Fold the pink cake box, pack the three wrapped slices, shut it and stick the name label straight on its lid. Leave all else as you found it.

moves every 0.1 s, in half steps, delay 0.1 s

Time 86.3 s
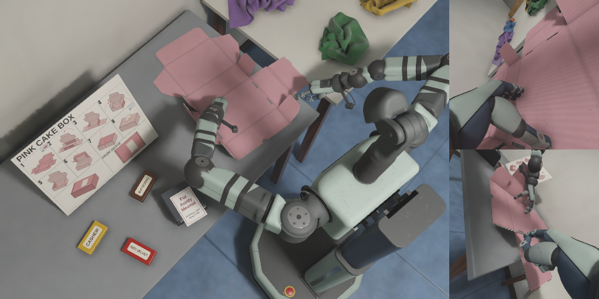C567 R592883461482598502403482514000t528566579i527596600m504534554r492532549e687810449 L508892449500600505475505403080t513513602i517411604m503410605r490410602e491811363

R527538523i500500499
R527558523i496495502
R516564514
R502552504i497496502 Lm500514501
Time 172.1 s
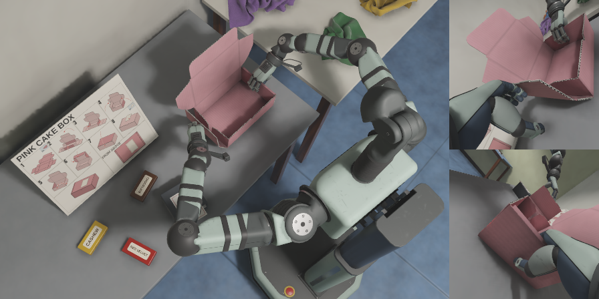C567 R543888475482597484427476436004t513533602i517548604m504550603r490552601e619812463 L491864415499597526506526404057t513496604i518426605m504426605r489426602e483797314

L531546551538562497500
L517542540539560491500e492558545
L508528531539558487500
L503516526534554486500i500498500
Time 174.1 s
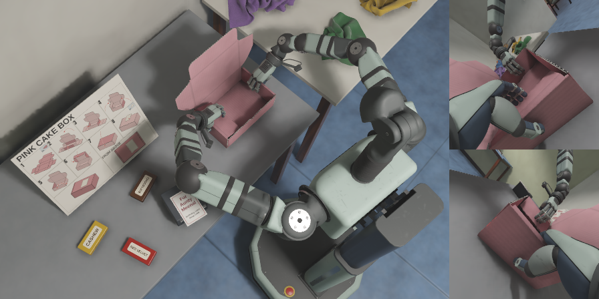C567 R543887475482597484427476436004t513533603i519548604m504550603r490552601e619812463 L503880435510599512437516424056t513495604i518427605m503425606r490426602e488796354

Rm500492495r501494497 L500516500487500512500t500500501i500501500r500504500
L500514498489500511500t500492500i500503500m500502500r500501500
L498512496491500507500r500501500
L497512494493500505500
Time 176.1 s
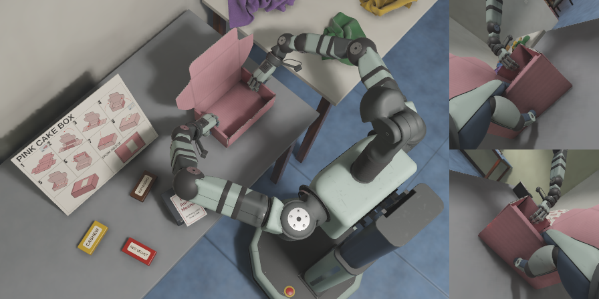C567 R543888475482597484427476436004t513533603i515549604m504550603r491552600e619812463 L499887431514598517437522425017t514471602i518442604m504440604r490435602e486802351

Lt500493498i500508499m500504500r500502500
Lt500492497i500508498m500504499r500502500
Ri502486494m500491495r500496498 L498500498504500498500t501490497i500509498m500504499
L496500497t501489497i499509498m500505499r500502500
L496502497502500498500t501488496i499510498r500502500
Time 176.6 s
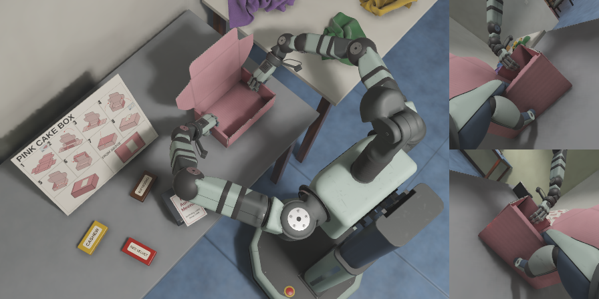C567 R543888475482597484427476436004t513533602i517549604m504550603r490552600e619812463 L499887431515597518438523425013t513469602i518444605m504442605r490438602e485803350

L498502496t501488496i499512497m500506499r500502500
Lt501487495i500513496m500507498r500503500
Lt501485494i500514496m500508498
Lt502484493i500514495r500503500
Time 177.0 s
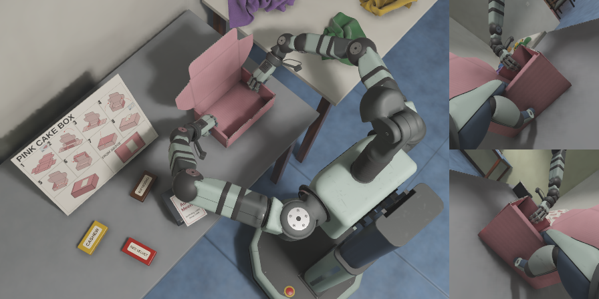C567 R543888475482597484427476436004t514533603i519548604m504550603r490552600e619812463 L498887431515597518438524426010t514467602i518446605m504444605r490440602e485804350

Lt502483493m500507498r500503500
Ri498485493 Lt502482492i499513496
L502504500t502481491i499513496m500506498r500503499
L502508500t502480490i499514495m500506498r500503499
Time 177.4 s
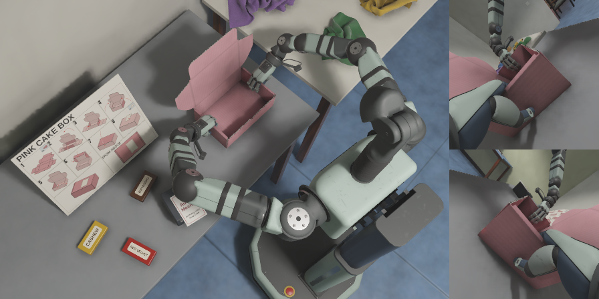C567 R543888475482597484427476436004t513533603i518548604m504550603r490552600e619812463 L498887430515597518438524425006t514466602i518449604m504447604r490443602e485804350

L502510498t502478489m500507498
L502510498t503477488i499514494
hold
Lt503475487i499515494
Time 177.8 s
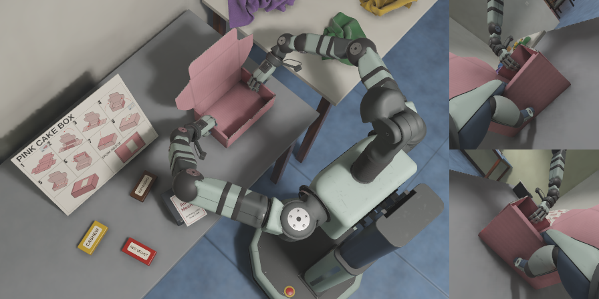C567 R543888475482597484427476436004t513533603i517548604m504550603r490552600e618812463 L498888430515597518437523426004t513466602i516450604m503448604r490445601e485804350

hold
hold
Lm501507497
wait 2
R504512500t501515494i500489495m500492495r500497499 L502512500t502480490i501513495m500506498r500500501
R504518500t501511496i500492497m500494497r500499500 L502518500t502486494i501510497m500504499r500499501
R504524500t500507498i500494498m500497499r499501501 L502524500t501490496i501507498m500502499
R502528500t500504499i500496499m500498500r499502501 L502528498t500493498i500505499m500501500
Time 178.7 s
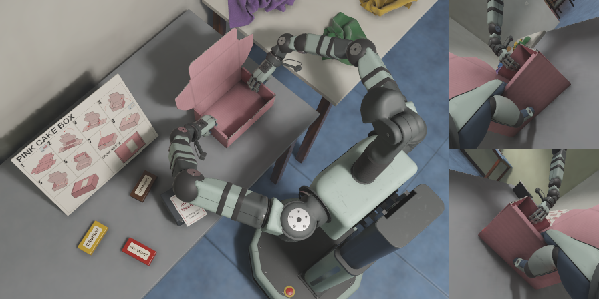C567 R543888475481597485427476436005t513532603i517549604m504550602r490553600e618813463 L498888431515597519437524426004t513467602i517450605m504448604r490444602e486804351

R502532500t500503499i500497499m500499500 L502532498t500495499i500504499r500501500
R504530501t501503500i500498500m500500501 L502534498t500496499i500503499
R504532501t501504499i500499500m500502502r500502501 L500532496t501496499i500502499
R504534501t501504499 L500534496t501496499i500501500m499500500
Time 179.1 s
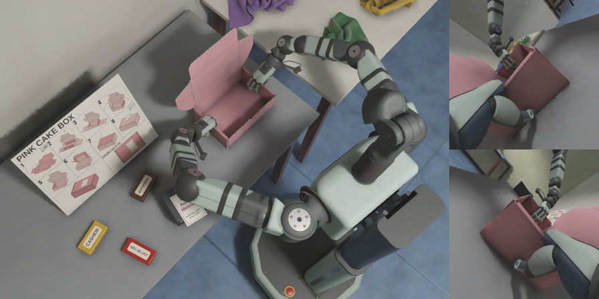C567 R543890475481597485427476436007t513530604i517549604m504551604r489555601e617814462 L498889431514597520437524426007t513469603i517451604m504449604r490444602e486806352

R506536501t501504499i501500500m500502501 L500536496t501497499
R506538501 L499540494m500499500
R506540501t500503499 L499540494
R506542501 L499542494i500500499
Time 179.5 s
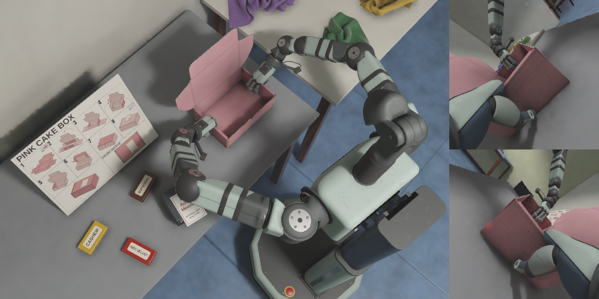C567 R543890475480597485428476435009t513529604i518549605m504553605r489556602e617815462 L498889431514597520437525426008t513471603i517451605m503448604r490444602e486806352

Ri499500500 L499542494t500496499
R506542501 L499544494
R506544501 Lt500497499
hold
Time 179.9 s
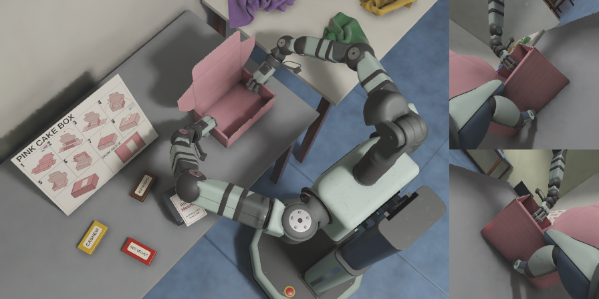C567 R543890475480597485428475435009t513529604i517549605m504553605r489556602e616816462 L498890431514597521437525427009t513471603i517451604m504448605r490444602e486807352

hold
R506542501t500502500 Lt500498500
Rt500501500 L499542494t500499500
R506540501t500499500 L499540494t500501500i500499500r500499500
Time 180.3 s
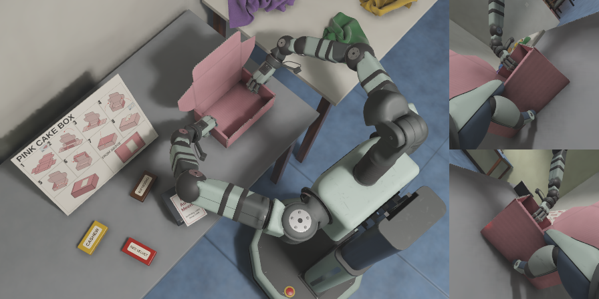C567 R543890475480597485428475435010t513529604i517549605m504553605r489556602e616816462 L499890431515597521437525427009t513472604i517451604m504448605r490444602e486807352

R506536501i500501500m500501500r500501500 L499538494m500499500
R506532501t500499500i500502500m500502500r500502500 L499532492t500501500i500498500m500498500r500498500
R506528501t500499500i500502500r500502500 L497528492t500501500i500498500r500498500
R506520501t500496500i500505500m500504500r500505500 L497520494t500504500i500495500m500496500r500496500
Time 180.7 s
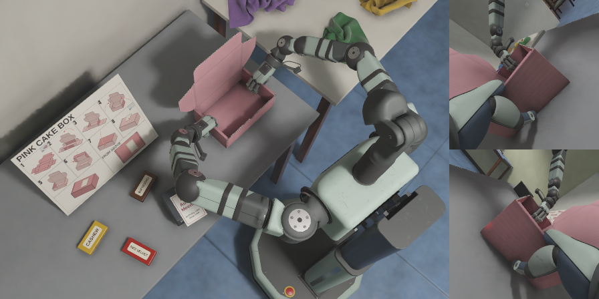C567 R543890475480597485428475436013t512527604i517551605m504554605r489558602e617815462 L499890431515597520437525426012t512473604i517449604m504447604r489442602e486806352

R506512501t500491500i500511500m500508500r500508500 L499512494t500508500i500490501m500492500r500493500
R506502501t500488500i500517500m500511500r500510500 L499502494t500512501i500484501m500489501r500488500
R506492501t500486501i500520500m500512501r501513500 L499492494t500514501i500480501m500487501r500486499
R506480501t500487501i500520499m500512501r501515499 L500480496t500514501i500478499m500488501r500483499
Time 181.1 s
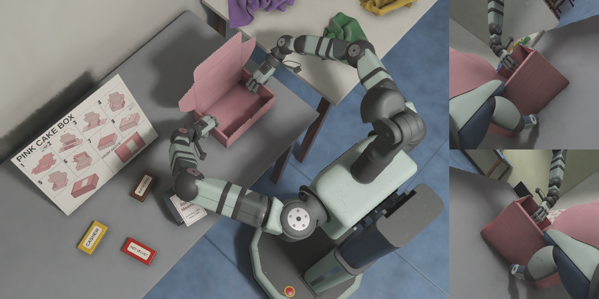C567 R543889475482597484427476436037t512516604i517567605m504565605r489568602e618813463 L498889431515597518437524426036t512484604i518434605m504436605r489431602e486804351

R504468500t500487500i501518498m500512500r501517498 L502468498t500514500i500486499m500488500r501483498
R503456496t500487500i500509500m500512500r500515499 L503458496t500513500i500492500m500488500r500488499
R505448495500504500500t500487500i500505501m500512500r499509500 L501448496500498500500t500513500i500495501m500488500r500494500
R512440499501514496500t500488500i500502502m500512500r499506501 L503440490496488502500t500512499i500496501m500488499r500498501
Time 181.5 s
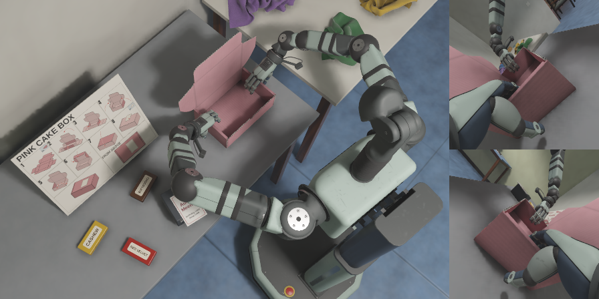C567 R544881475482597484426476437068t512501605i517583604m503579606r490587601e621806464 L498881430515597518438524425067t512500605i518418605m504421606r490414601e485798348

R520432498505524491500t501489499i500505500m500510500 L501434480493476505500t501511498i500493499m500489499r500496501
R530426496507534489500i500505499r500502501 L502428469491466505500m500493500r500496501
R534422496508542487500 L502426466487460508500m500496500e505440443
R536422496508544485500e563434486 L501422464485456508500e509442444
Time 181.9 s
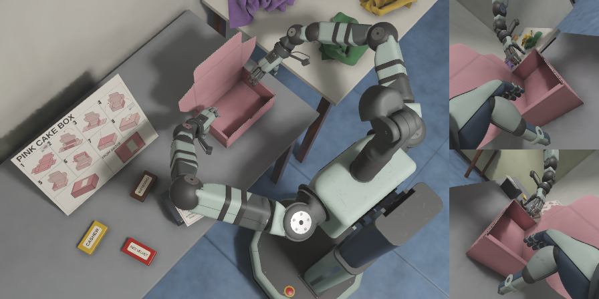C567 R549866475486599492412484456081t513490604i518589604m503589606r489590602e634790464 L498866425508599514456516412080t513510603i518412604m504411605r490410602e486785337

R534428498506542485500t500499500 L500428466487458508500i500499500
R522456499505526491500 L499456480493474505500
R508484499502510498500 L499486492496490502500
hold
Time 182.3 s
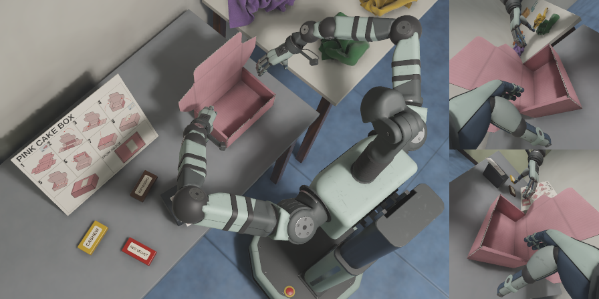C567 R554856475491600498404491474081t513489603i518589604m503589606r489590602e642782461 L498856420502600509475509404080t513511603i518410604m504410605r490410602e488778330

hold
hold
hold
R503496496 L504496498
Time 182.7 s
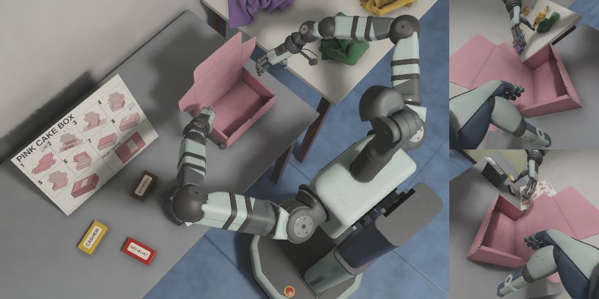C567 R553856475491600497404491474081t513489603i518589604m503589606r489590602e642782461 L498856420502600509475509404080t513511603i518411604m504410605r490410602e488778330

R505496495 L504498498
L504498498
R504498498
hold
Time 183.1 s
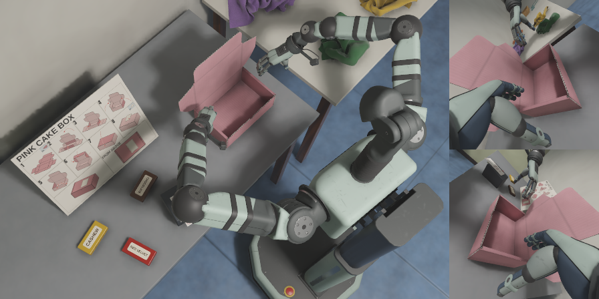C567 R554855475491600497404491474081t513489603i518589604m503589606r489590602e643782461 L498856420502600509475509404080t513511603i518411604m504410605r490410602e488778330

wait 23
Li500499500
Lt500505498i500493497m500496498r500499499
Lt500512494i500486492m500489494r500493496
Lt498517489i500484489m500486491r500485491
Lt498515489i500486489m500486490r500483489
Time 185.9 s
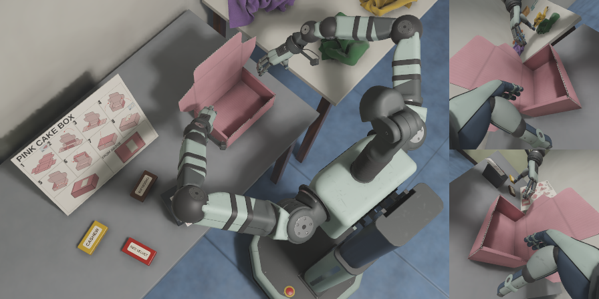C567 R554855475491600497404491474081t513489603i518589604m503589606r489590602e643782461 L498856420502600509475509404080t513518600i518403600m503404602r490406600e488778330

Lt500510492i500490491m500490492r500489492
Li500494494m500492494r500493494
Lt501503497r500496496
hold
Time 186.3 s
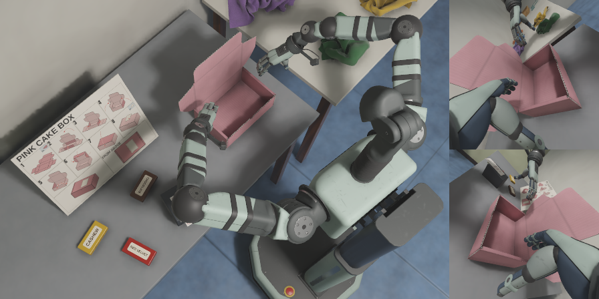C567 R554855475491600497404491474081t513489603i518589604m503589606r489590602e643782461 L498856420502600509475509404080t513531590i518390590m503391592r490392590e488778330

L478502483498504500500r500498498
L436506456496508500500
L405508433496510500500
L396510426496510502500
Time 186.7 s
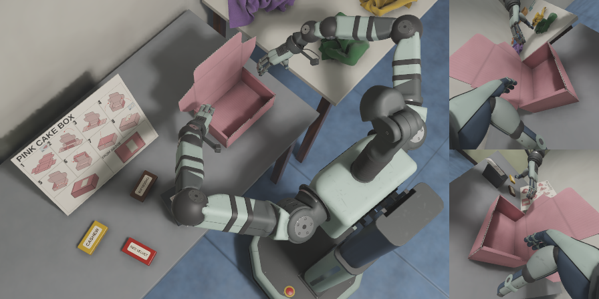C567 R554855475491600497404491474081t513489603i518589604m503589606r489590602e643782461 L490857414502600507471507405080t513532589i518390589m503389591r489389588e487779323

L396510426496510502500
L396510428496510500500
L396510428494510501500
L398512428494510503500
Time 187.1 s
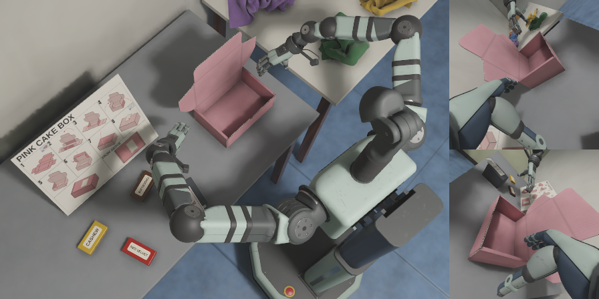C567 R554855475491600497404491474081t513489603i518589604m503589606r489590602e643782461 L467859398502600504464505407080t513532589i518390589m503389591r489389587e487782318

L398510430496512502500
L399510432496510502500
L416522440496508502500
L440542455496506502500
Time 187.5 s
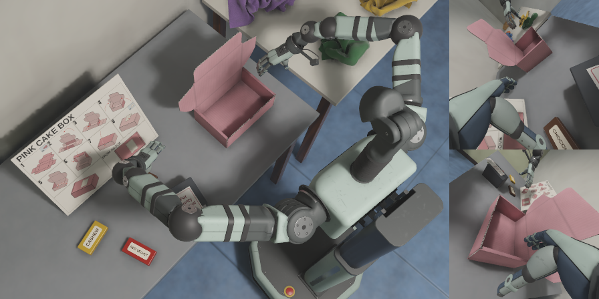C567 R554855475491600497404491474081t513489603i518589604m503589606r489590602e643782461 L446862383501600501457501410080t513532589i518390589m503389591r489389587e485787322

L465562474
L487580490498502500500
L500570496
L504536500
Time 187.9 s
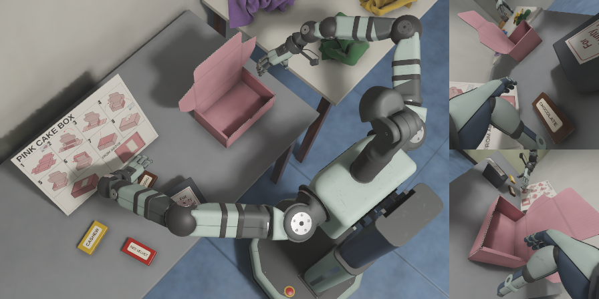C567 R554855475491600498404491474081t513489603i518589604m503589606r489590602e643782461 L439877378501600499454500411080t513532589i518390589m503389591r489389587e482798326

hold
hold
hold
hold
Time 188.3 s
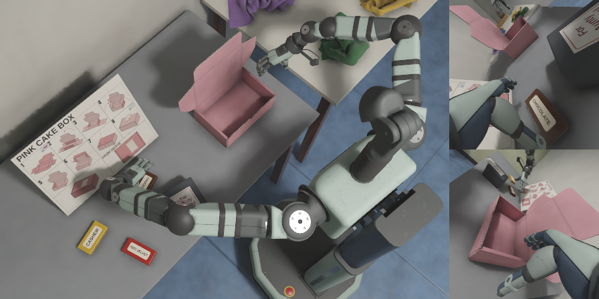C567 R554855475491600497404491474081t513489603i518589604m503589606r489590602e643782461 L439879378500600500454500411080t513532589i518390589m503389591r489389587e482798326

hold
L502498502
hold
hold
hold
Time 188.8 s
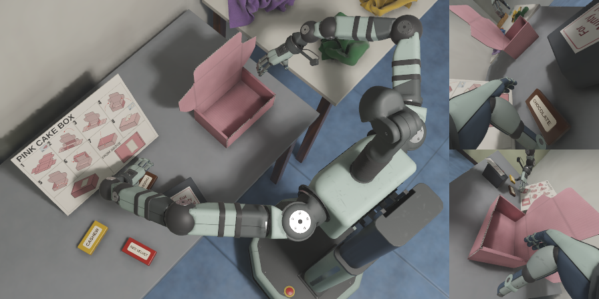C567 R554855475491600497404491474081t513489603i518589604m503589606r489590602e643782461 L439879378500600499454500411080t513532589i518390589m503389591r489389587e482799327

L502516500
L502536502500502502500
L504546500
L504544500500502500500
